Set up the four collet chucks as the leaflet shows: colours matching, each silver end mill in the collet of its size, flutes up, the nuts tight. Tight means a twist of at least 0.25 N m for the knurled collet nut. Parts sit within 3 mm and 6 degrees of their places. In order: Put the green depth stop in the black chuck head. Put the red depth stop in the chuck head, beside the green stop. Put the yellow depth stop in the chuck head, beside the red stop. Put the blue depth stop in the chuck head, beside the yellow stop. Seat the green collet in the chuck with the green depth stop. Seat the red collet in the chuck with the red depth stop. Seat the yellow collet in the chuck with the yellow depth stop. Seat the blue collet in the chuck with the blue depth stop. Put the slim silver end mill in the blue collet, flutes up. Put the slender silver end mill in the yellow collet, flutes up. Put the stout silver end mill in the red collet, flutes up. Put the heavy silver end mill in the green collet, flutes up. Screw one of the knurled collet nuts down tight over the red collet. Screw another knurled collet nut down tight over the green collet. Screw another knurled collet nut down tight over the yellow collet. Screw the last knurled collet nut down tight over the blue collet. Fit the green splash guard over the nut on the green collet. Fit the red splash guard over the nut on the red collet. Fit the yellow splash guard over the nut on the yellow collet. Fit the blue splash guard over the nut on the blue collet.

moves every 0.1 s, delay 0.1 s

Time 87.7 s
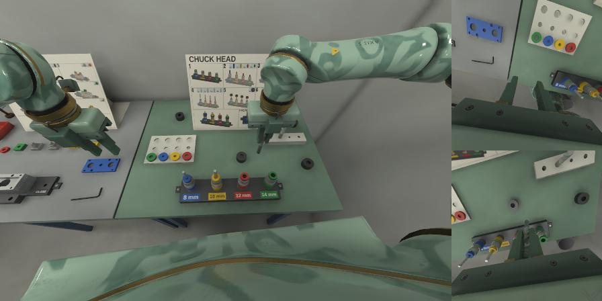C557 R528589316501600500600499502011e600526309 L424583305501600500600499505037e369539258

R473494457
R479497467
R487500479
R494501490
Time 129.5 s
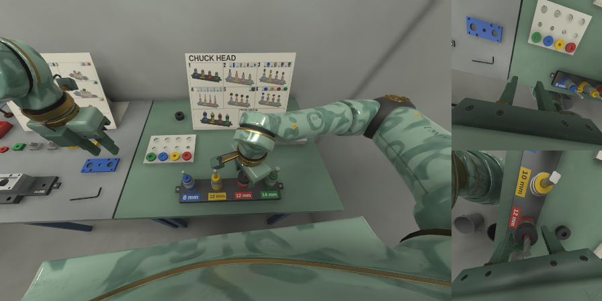C557 R517609298500600500448501586058e588557311 L424582305501600500600499505037e369539258

R500465499499500501500
R507471506499503500500
R518485518500508500500
R528498529500512500500
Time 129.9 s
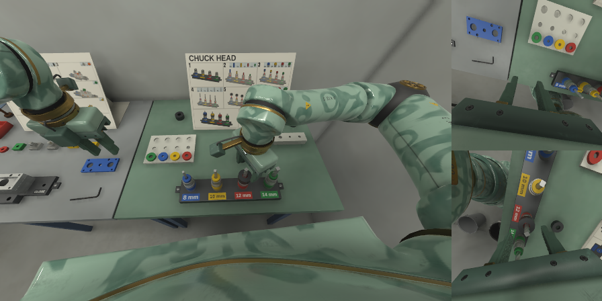C557 R519597299500600499450501587058e589550313 L424582305501600500600499505037e370539258

R536505536500515500500
R538508539500516500500
R539510540500517499500
R537511540500517499500
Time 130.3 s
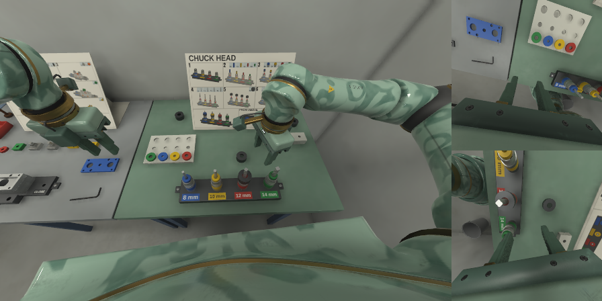C557 R532598313499600499469501595058e603549305 L424582305501600500600499505037e369539258

R537512540501516499500
R537512540501516499500
R537513540501517500500
R536514540501517500500
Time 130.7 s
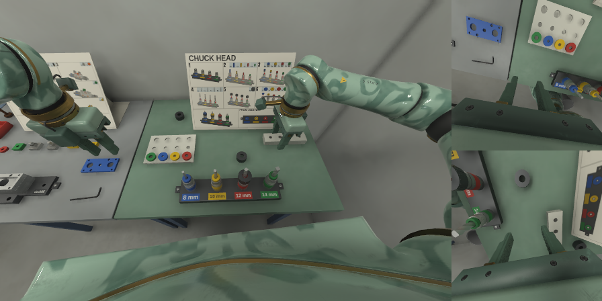C557 R548602331500600499493501600058e612549299 L424582305501600500600499505037e369539258

R536515541501516499500
R535515541500516499500
R534516541500517500500
R532518541501517500500
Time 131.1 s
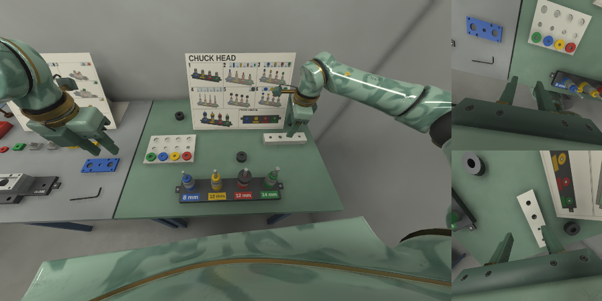C557 R564609348500600498518502598058e613551297 L424582305501600500600499505037e369539258

R531519541501516499500
R528521540501515499500
R524523540501513499500
R517522532501508499500
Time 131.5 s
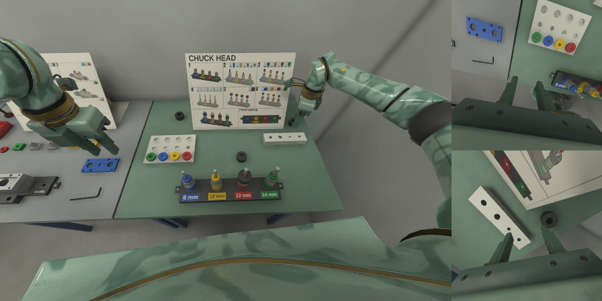C557 R578617366499600498541502591058e607554302 L424582305500600500600500505037e369539258

R509517522
R502510512501501499500
hold
R499501501
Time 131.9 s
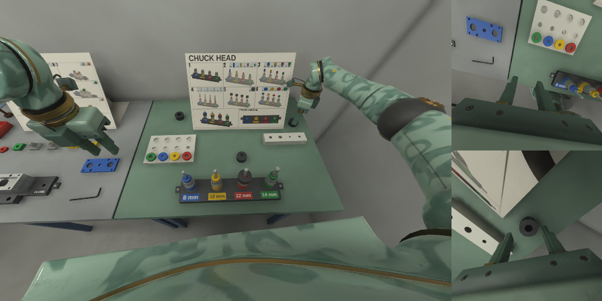C557 R583624376500600498548502588058e596556307 L424582305500600500600500505037e369539258

hold
hold
hold
R500508501
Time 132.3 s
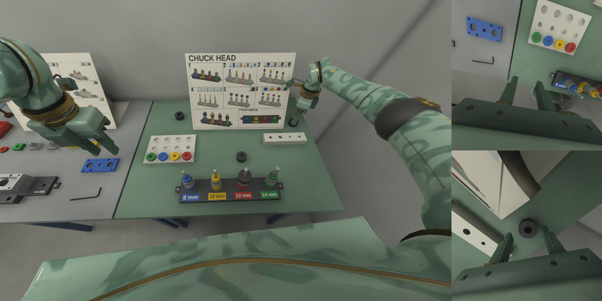C557 R582624376500600499548501588058e596556307 L424582305501600500600499505037e369539258

R501517501
R500518501
R500514500
R499507499
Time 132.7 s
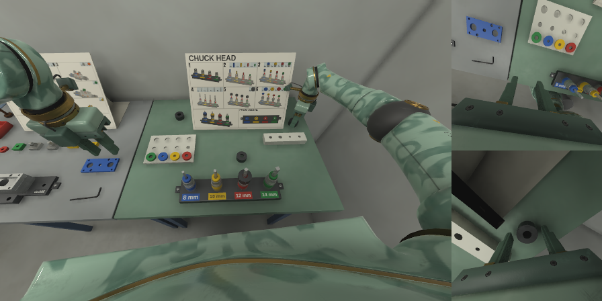C557 R583630377500600499548501588058e593559308 L424582305501600500600499505037e369539258

R500502500501500500473
R500499500
hold
hold
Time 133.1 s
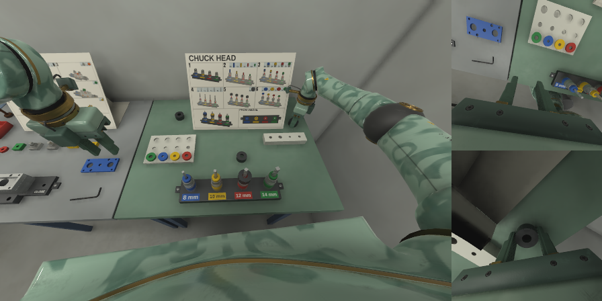C557 R583632377500600499548501588041e593560308 L424582305501600500600499505037e369539258

R500497499
R502488493500498500500
R503478485500492500500
R502473478500476500500
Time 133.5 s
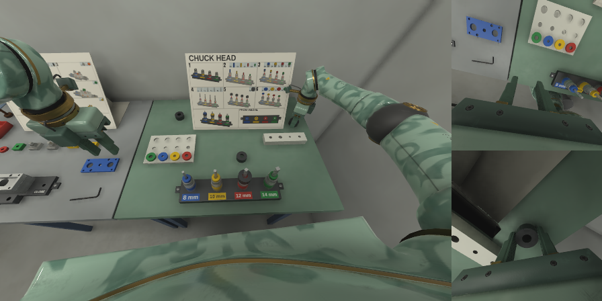C557 R583630376500600499547500588041e595559307 L424582305501600500600499505037e369539258

R500472473500460500500
R497476473499453500500
R495479475499450500500
R493481477499449500500
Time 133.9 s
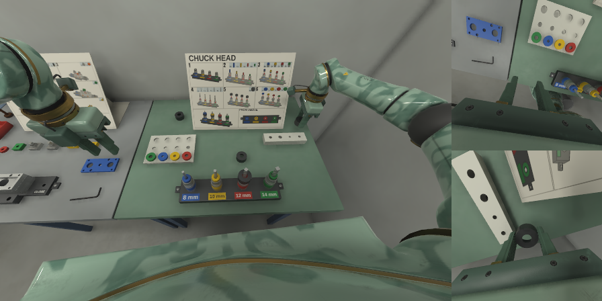C557 R583619365501600500499500600041e609553300 L424582305501600500600499505037e369539258

R492482477499449500500
R490482476499449500500
R489483477499449500500
R488484477499449500500
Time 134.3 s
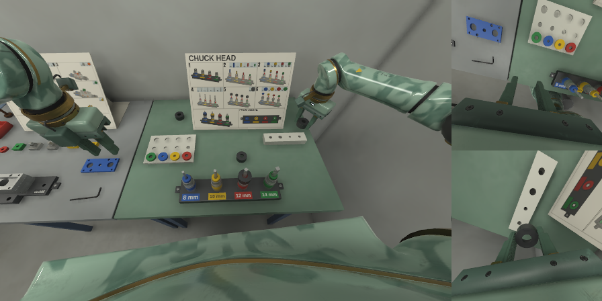C557 R579612355501600500431501572041e616547295 L424582305501600500600499505037e369539258

R487485477499449500500
R487485478500450500500
R486485478499450500500e505487495
R485486478499450500500e504487496
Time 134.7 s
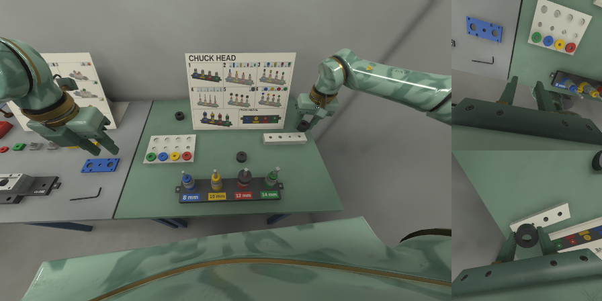C557 R574606346501600500400501504041e620542292 L424582305501600500600499505037e369539258

R484486477499449500500e503486498
R484488477499450500500
R484488479499451500500
R483488479499450500500
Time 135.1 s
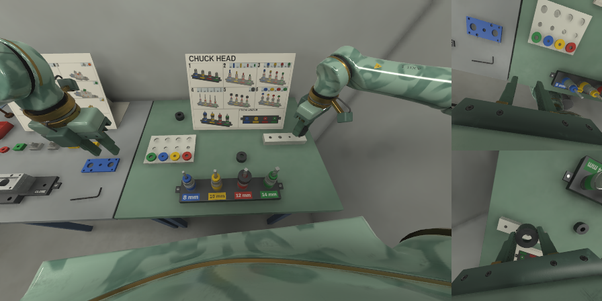C557 R567601336501600500425501434041e621537291 L424582305501600500600499505037e369539258

R482488478499450500500
R482489478499450500500
R482490478499450500500
R481491479499450500500
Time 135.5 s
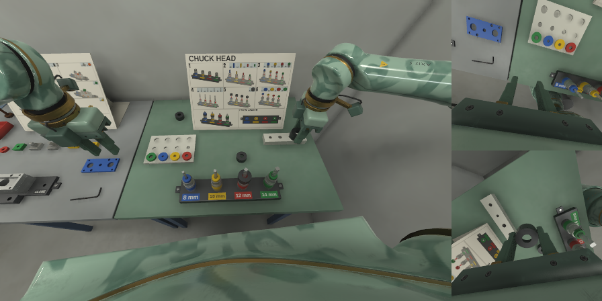C557 R560596327501600500490500400041e621533292 L424582305501600500600499505037e369539258

R480491479499450500500
R480492479500450500500
R480493478499450501500
R480494478499450500500
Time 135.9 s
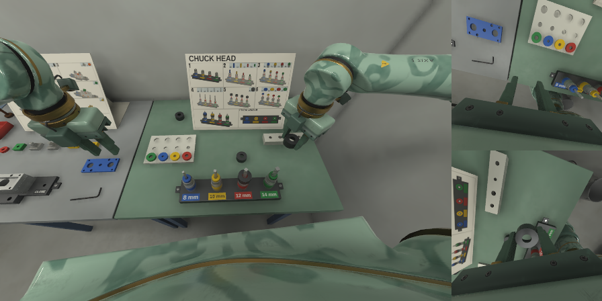C557 R551592318501600500561499421041e618530295 L424582305501600500600499505037e369539258

R480495479500450500500
R480497479500452500500
R481500481499455500500
R485504486499463500500
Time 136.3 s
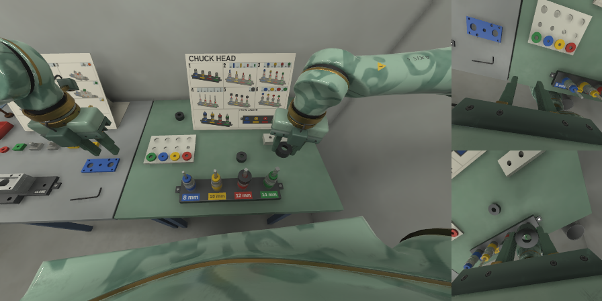C557 R543591309501600500598499482041e613526299 L424582305500600500600500505037e369539258

R490507491499473500500
R495505495500485500500
hold
hold
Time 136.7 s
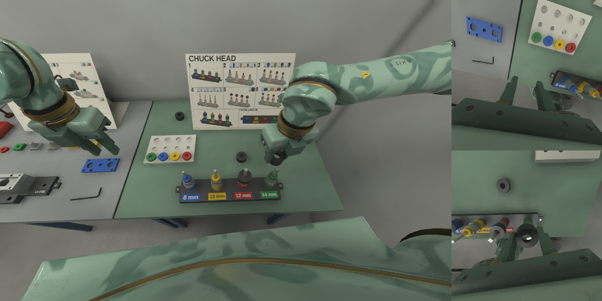C557 R538593305501600499597499525041e608525303 L424582305501600500600499505037e369539258

hold
R503502490
R506506482
R505513485
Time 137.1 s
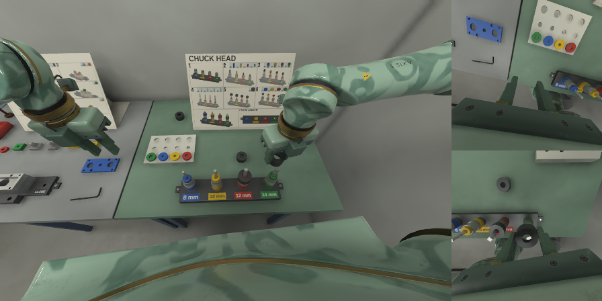C557 R538593303501600500597499525041e608526303 L424582305501600500600499505037e369539258

R502518492
R500520497
R500518500
R500519499
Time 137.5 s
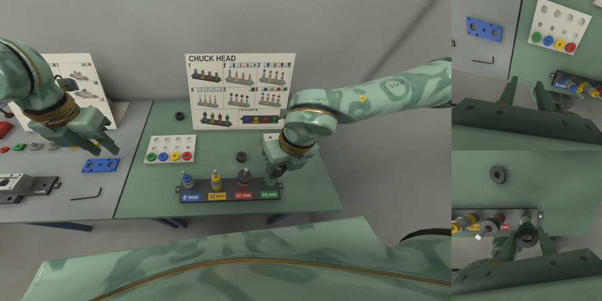C557 R540601299501600500597499525041e609530303 L424582305501600500600499505037e369539258

R500521498
R500517499
R500511500
hold
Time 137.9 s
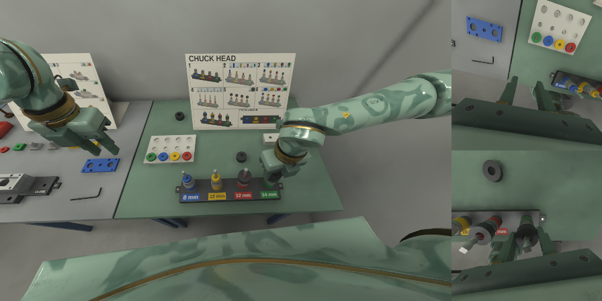C557 R539609299501600500597499525041e608535304 L424582305501600500600499505037e369539258

hold
hold
R500502500500523500500
R500502500500547500500
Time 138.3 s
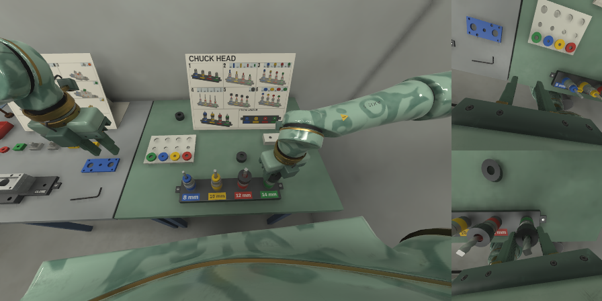C557 R540610299501600499597499525041e608535304 L424582305501600500600499505037e369539258

R500502500500556501500
R499501500500557501500
R499501500500557500500
R499501500500556500500
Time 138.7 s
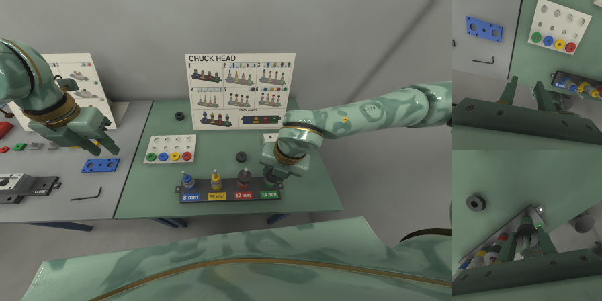C557 R540610299501600499588499452041e609541302 L424582305501600500600499505037e369539258

R499501500501556500500
R499501500501557500500
R499501500500557501500
R498501500501557501500
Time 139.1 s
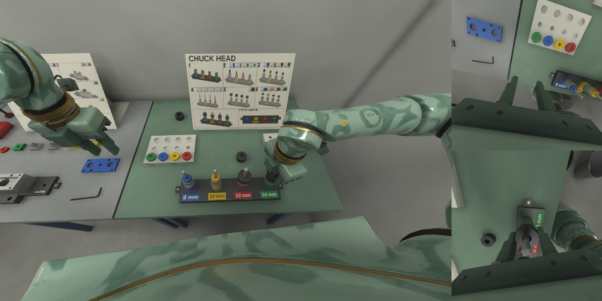C557 R540610299501600499524499403041e610547301 L424582305501600500600499505037e369539258

R498501501501556500500
R498501501501556500500
R498501501501557500500
R499501501501556500500
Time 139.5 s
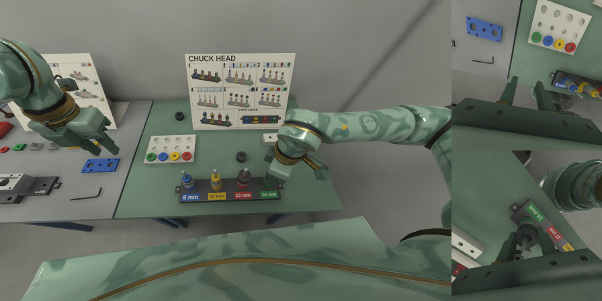C557 R540610298501600499443500418041e611554299 L424582305500600500600500505037e369539258

R499501501501557500500
R499501501501557500500
R499501501500557500500
R499501502500556500500e499508496
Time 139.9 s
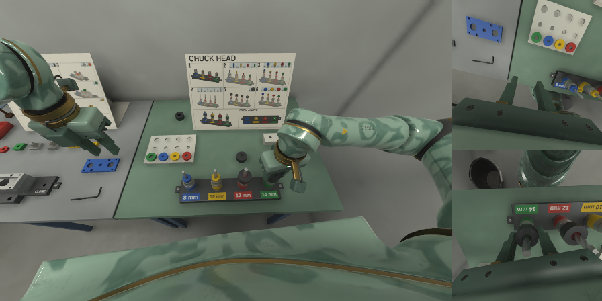C557 R540610298501600499401501488041e611560296 L424582305501600500600499505037e369539258

R500501502500556500500e499502498
R500501501500557500500e498502499
R500501501500557499500e499501501
R500501501500557499500e499499502
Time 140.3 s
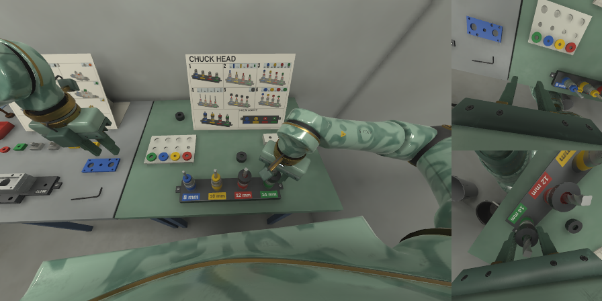C557 R539610299500600499424501565041e611563295 L424583305501600500600499505037e370539258

R500501501500557499500e500499501
R501501501500553499500
R501501501500534500500
hold
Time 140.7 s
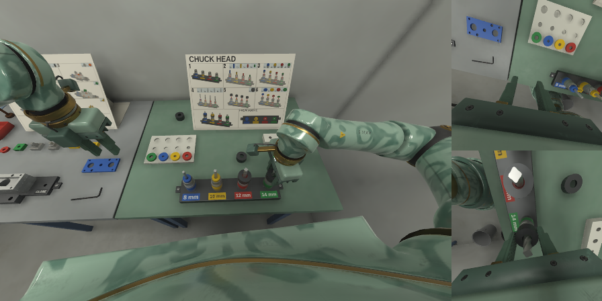C557 R539611299501600500496500600041e610564295 L424583305501600500600499505037e369539258

hold
hold
R501501500500501500510
hold
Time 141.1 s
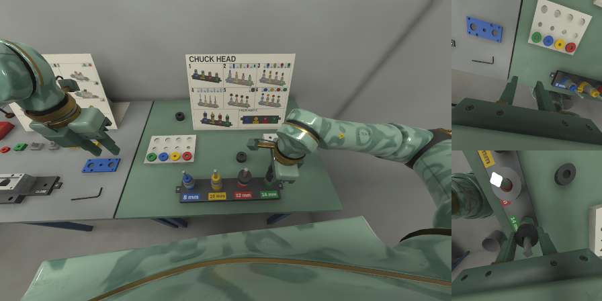C557 R539611299501600500506500600041e610565294 L424583305501600500600499505037e369539258

hold
R500499500
R500499500500488500500
R500499500500466500500
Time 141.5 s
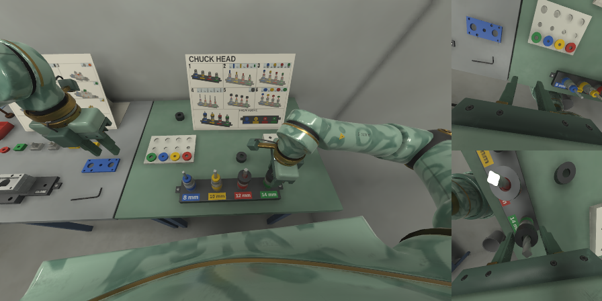C557 R539611299501600500507500600051e610565294 L424583305501600500600499505037e369539258

R500500500500450500500
R500500499500446500500
R500499499500446500500
R500499500500446500500
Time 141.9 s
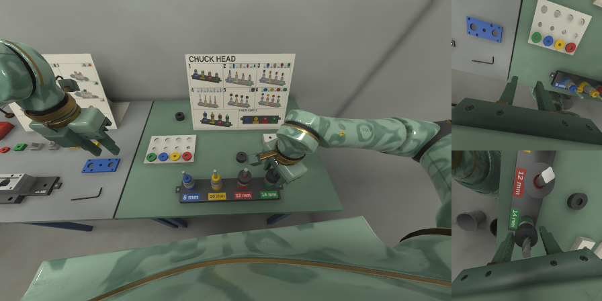C557 R540611299501600499446501584051e611560296 L424583305501600500600499505037e369539258

R500499500500446500500
R500499500500446500500
R500499500500446500500
R500500500500446500500
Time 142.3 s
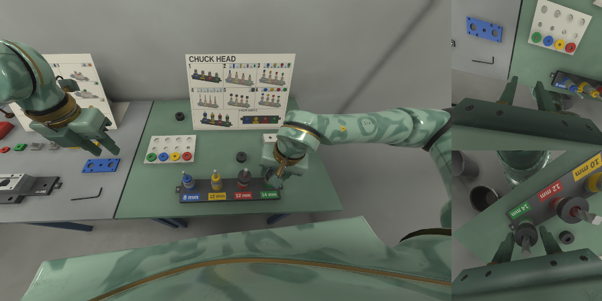C557 R539611299501600499402501519051e611553299 L424583305501600500600499505037e369539258

R500500500500445500500
R500499500500446500500e498483506
R500499499500446500500
R500499499500445500500
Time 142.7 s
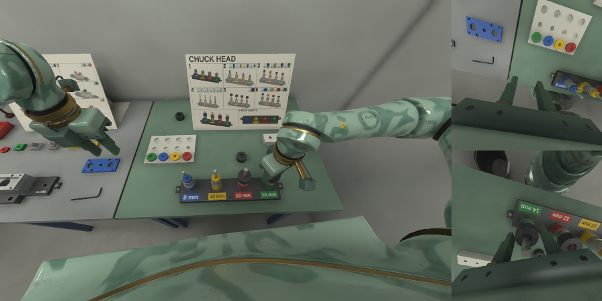C557 R539611299501600500419501442051e610547301 L424583305501600500600499505037e369539258

R500499500500446500500
R500500500500446500500
R500500500499447500500
R500499500499447500500
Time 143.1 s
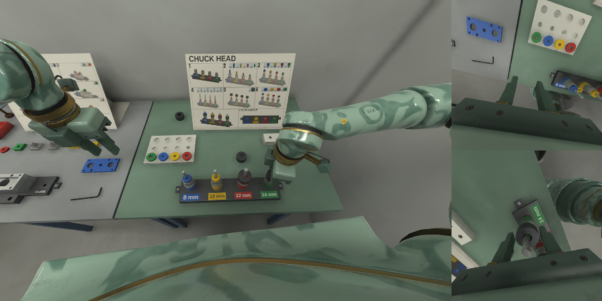C557 R539611299501600500488500401051e609540303 L424582305501600500600499505037e369539258

R500499500500446500500
R500500499500446500500
R500500499500445500500
R500499500500446500500e492481504
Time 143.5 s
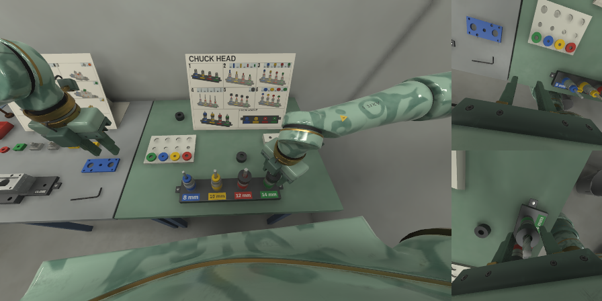C557 R539611299500600499563499422051e608534304 L424582305501600500600499505037e369539258

R500499500500446499500
R500499500500446499500
R500499500500458500500
R501499499500480500500
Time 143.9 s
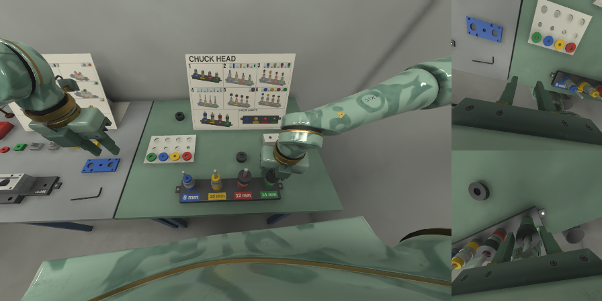C557 R539611299501600500600499493051e604527306 L424583305501600500600499505037e369539258

R501499498500495500500
hold
hold
R500500500500501500480
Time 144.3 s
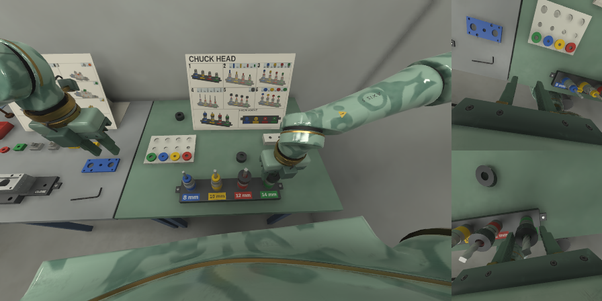C557 R540610298501600500599500511051e604525306 L424583305501600500600499505037e369539258

hold
R500500500500500500500
hold
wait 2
R500499500500504500500
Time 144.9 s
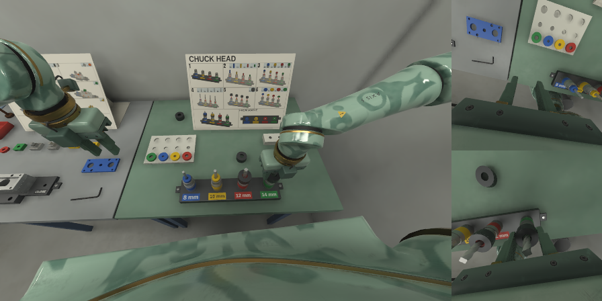C557 R540610299501600500599499511041e604526306 L424583305501600500600499505037e369539258

R500499500500523500500
R500499500500544500500
R500499500500554500500
R500499500500555500500
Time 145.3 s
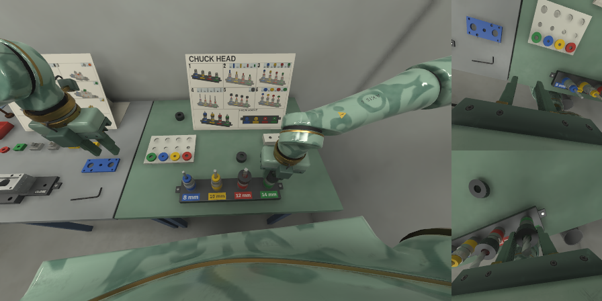C557 R540610299501600499597499477041e605528305 L424583305501600500600499505037e369539258

R500499500500556500500
R500499500500555500500
R499499500500555500500
R499499500501556500500
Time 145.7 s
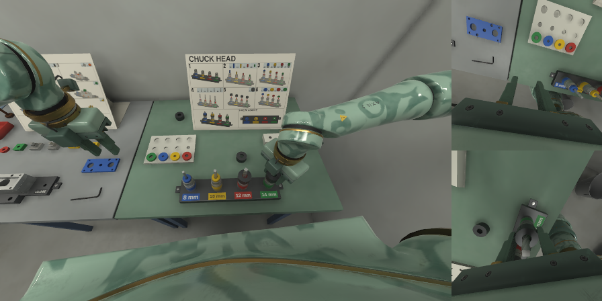C557 R540611299501600499549499413041e608535304 L424583305501600500600499505037e369539258

R499499500501555501500
R499499500501556501500
R499499500501555500500
R499499500501556500500
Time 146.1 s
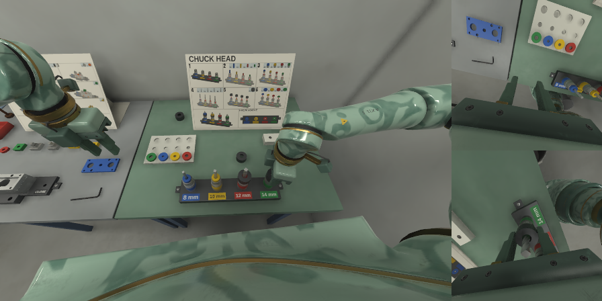C557 R540611298501600499469499405041e610542302 L424583305501600500600499505037e369539258

R499499500501556500500e502511497
R499499500501556500500
R499499500501555500500
R500499500501555500500
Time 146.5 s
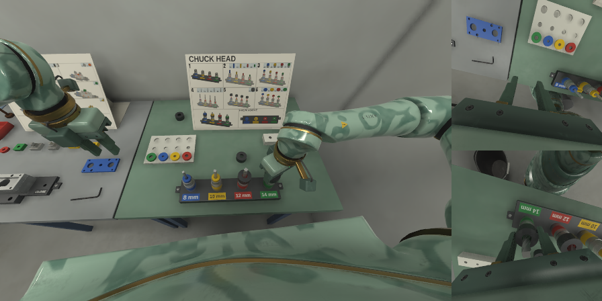C557 R540611298501600499408500460041e610548300 L424583305501600500600499505037e369539258

R500499500500556500500
R500499500500555500500
R500499500500556500500
R500499500500555500500
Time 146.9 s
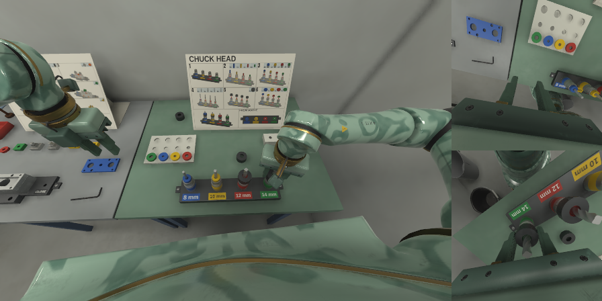C557 R540611298501600499409501540041e611555298 L424583305501600500600499505037e369539258

R500499500500555500500
R500499500500556500500
R500499500500556500500
R500498500500555500500
